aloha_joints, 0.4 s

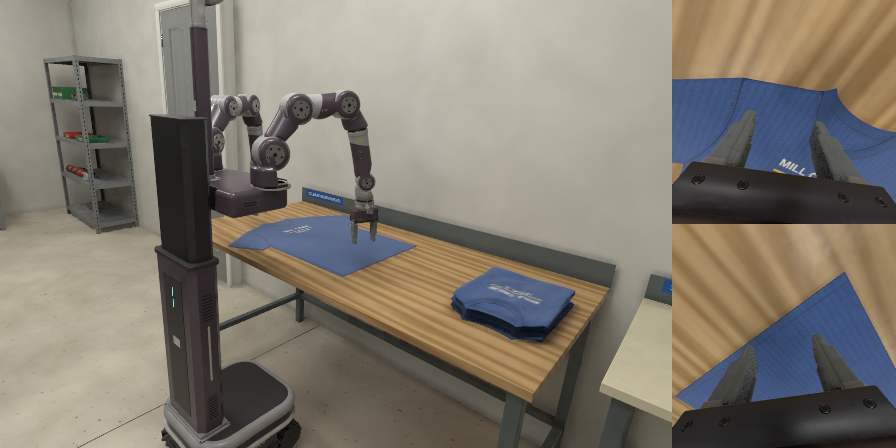R joints 25 31 40 95 16 10 -102, 387 -327 120, 7 2 -100, -88 47 -6, 64. L joints 20 41 33 95 1 11 -92, 388 307 91, -1 -1 -100, 94 33 -1, 64. Torso joints 822. Base. Camera -765 -1225 617, 71 64 -29, 68 -73 4
[0.349, 0.717, 0.577, 1.666, 0.025, 0.191, -1.609, 0.68, 0.433, 0.547, 0.698, 1.666, 0.274, 0.176, -1.788, 0.68, 0.822, 0.000, 0.000, 0.000]

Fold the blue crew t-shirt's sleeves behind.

[0.357, 0.777, 0.597, 1.621, 0.038, 0.156, -1.806, 0.68, 0.395, 0.652, 0.714, 1.606, 0.145, 0.149, -1.872, 0.68, 0.822, 0.000, 0.000, 0.000]
